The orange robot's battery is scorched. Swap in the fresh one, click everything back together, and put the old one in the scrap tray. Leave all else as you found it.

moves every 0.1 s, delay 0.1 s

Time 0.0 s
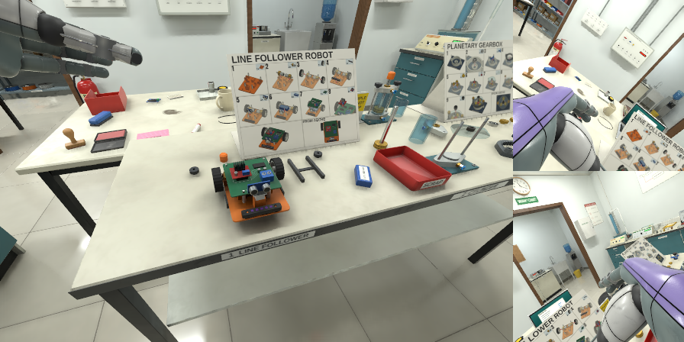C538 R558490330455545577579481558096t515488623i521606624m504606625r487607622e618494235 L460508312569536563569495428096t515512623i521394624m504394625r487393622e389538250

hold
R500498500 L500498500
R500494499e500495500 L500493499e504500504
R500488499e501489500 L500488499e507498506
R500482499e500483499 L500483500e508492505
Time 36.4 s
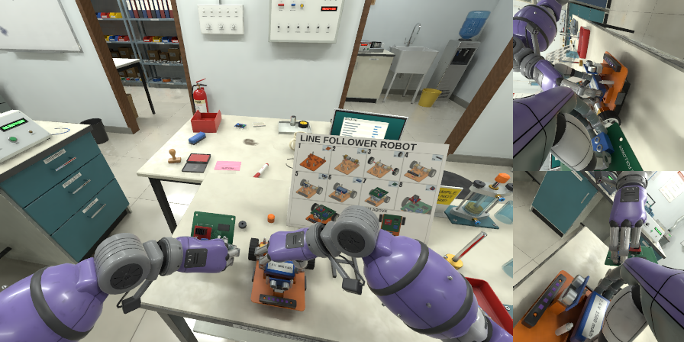C538 R515620309496599515402493517066t516506625i524588626m506588625r490542556e592594251 L478614316511571570401500515021t514471624i523435625m506435625r490457556e398582236

R502501498498500498500
R501501499496500497500
R500503501494500496500
R500503502493500497500
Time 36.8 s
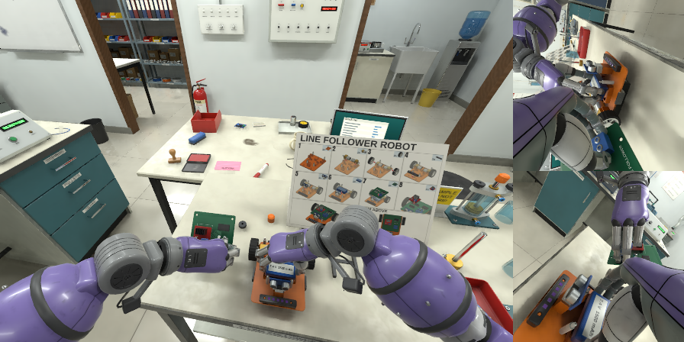C538 R515621308498599512401496517066t515507625i524588626m506588625r490542556e591593252 L478614316511571570401500515021t514471624i523435625m506435625r490457556e398582236

R500502502492500499500
R500502502492500500500
R500504502494500500500 Lt501480493i499510496m500509496
R500505501497499500500
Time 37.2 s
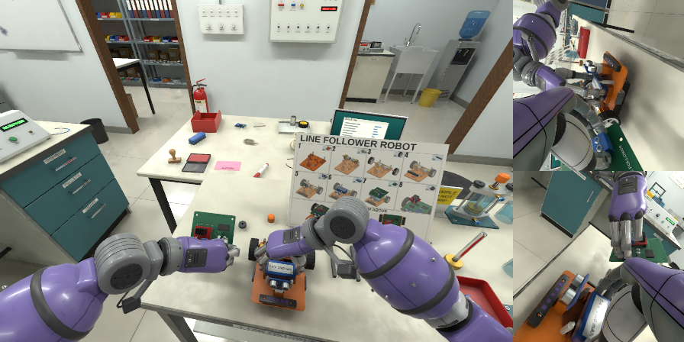C538 R515622309500600501401500517066t515507625i524588626m506588625r490542556e589593257 L478614316511571570401500515021t514471624i523435625m506435625r490457556e398582236

R500504501
hold
R500502500
hold
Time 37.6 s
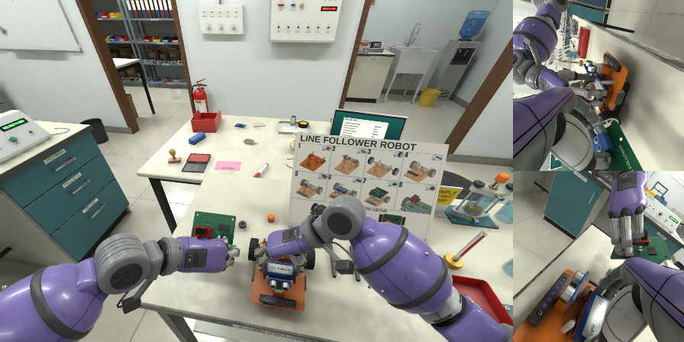C538 R515624310500600499401500516066t516507625i524588626m506588625r490542556e588593258 L478614316511571570401500515021t514471624i524435624m506435625r490457556e398582236

R500501500499500500500
hold
hold
Rt500512500i500494500m500494500
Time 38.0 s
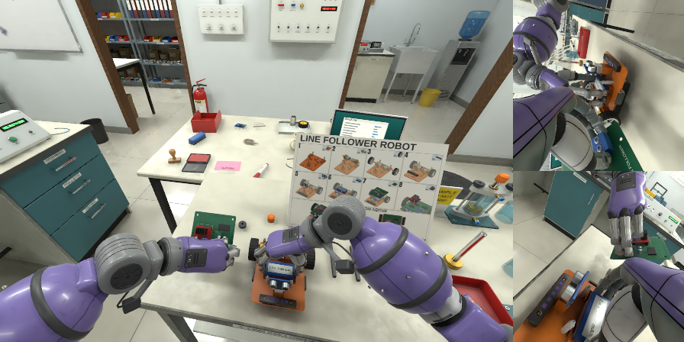C538 R515624310500600498401500516066t516506625i524588626m506588625r490542556e588593257 L478614316511571570401500515021t514471624i524435624m506435625r490457556e398582236

R500501501t500501500i500500501m500499500
Rt500499500i500501500m500501500
Rt500499500i500502500m500502500
R500500500t500499500i500502500m500502500
R500499500t500498500i500503500m500503500
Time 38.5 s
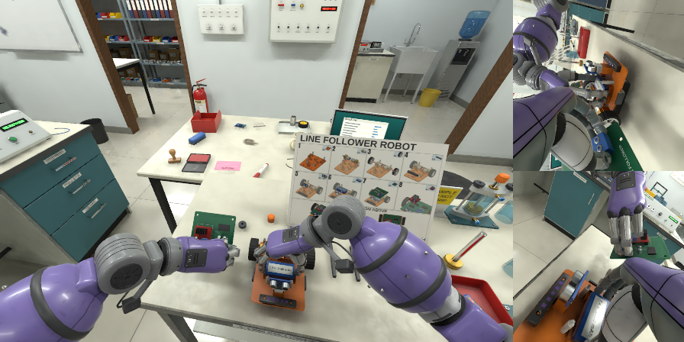C538 R515624310500600498401500516070t516504625i524589626m506589625r490542556e588593258 L478614316511571570401500515021t514471624i524435624m506435625r490457556e398582236

R500495500t500496500i500504500m500504500
R500490500t500497500r500500501
R502482500501501501500r500499505
R505474499501502502500 L501499500
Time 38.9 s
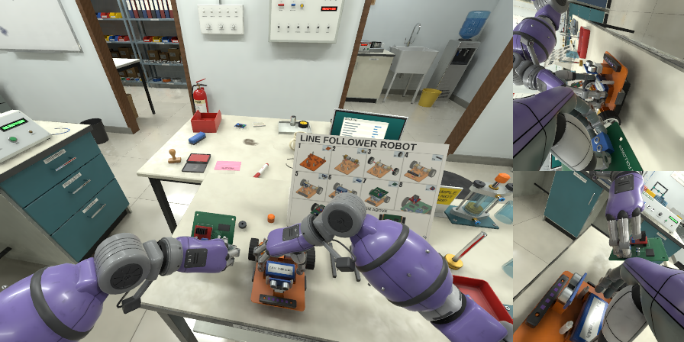C538 R515622310500600498401500516078t516500625i524593626m506593625r490542557e588593258 L478614316511571570401500515021t514471624i524435624m506435625r490457556e398582236

R513469496503504506500t499499500r500499506 L506496499497500501500
R523469493505507510500r500499505e525493474 L513492498493500502500
R535476489506510515500e532493451 L524488497489499502500
R543484486507512519500e530493431 L532487497486499503500
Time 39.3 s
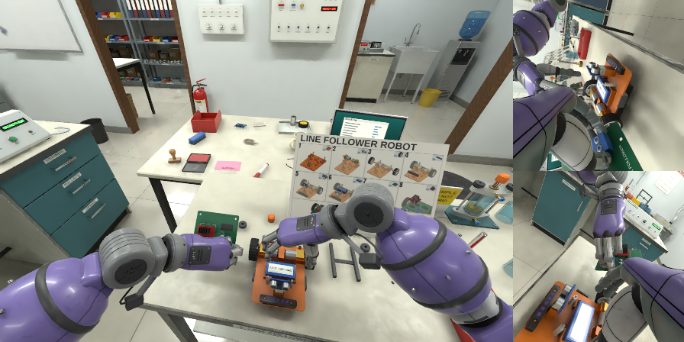C538 R521609308491600503403491522079t515499625i524594626m506594625r490541564e595590254 L481613315510574566401500516021t514471624i524435624m506435625r490457556e400582239

R548491485509513520500r500500501e519495418 L537488497483499503500
R549498485509514519500e500500418 L538491496482499503500
R550502485509514519500e483505423 L540495496482500504500
R551503485509514519500 L541498496482500504500
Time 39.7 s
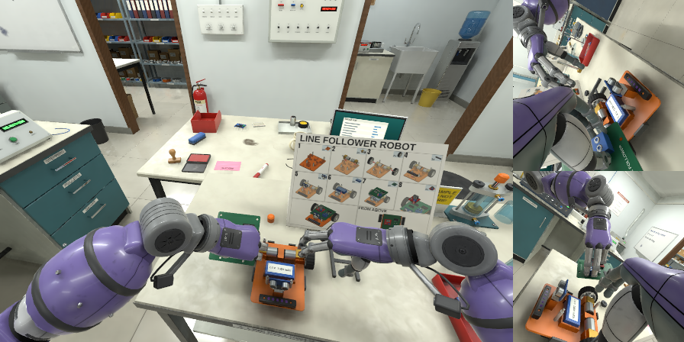C538 R539604303465592519416460536080t515499625i524594626m506594625r490540566e602589222 L496609313506588546401500514021t514471624i524435624m506435625r490457556e412584255

R545503486508513517500 L541499496482499503500
R537503488506511514500 L541501496482499503500
R524503492504507509500 L536504496484499503500
R512502497502503504500 L529508496488499502500
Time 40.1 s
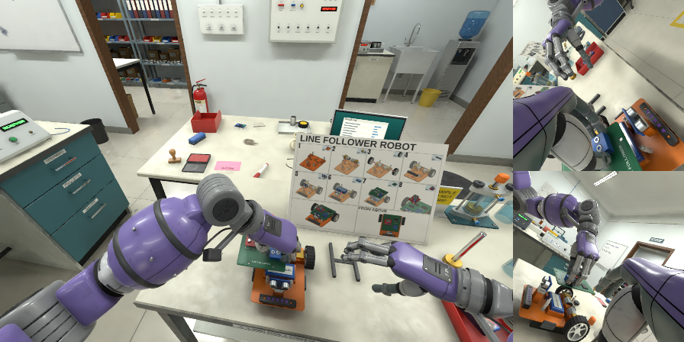C538 R557604298448577537437436544080t515499625i524594626m506594625r490540566e591591200 L514609310501598520401498514021t514471624i524435624m506435625r490457556e431582269

R505501499 L519511497492500501500
R502501499500501501500 L509512498496500500500
L503511498
R500500500500500500500 L500508498500500500500
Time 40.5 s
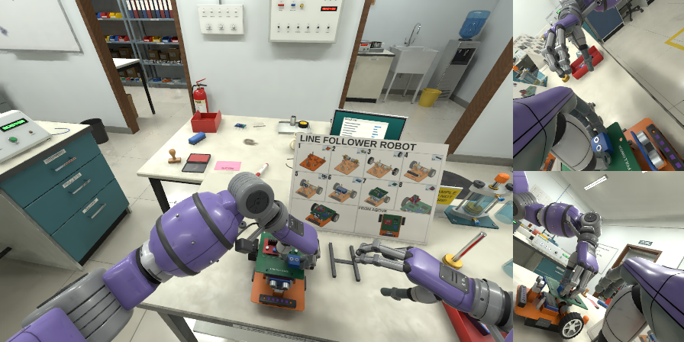C538 R560604297446574540441433545080t515499625i524594626m506594625r490540566e588592198 L522613308499600507401498514021t514471624i524435624m506435625r490457556e441582271

L499504499
hold
hold
hold
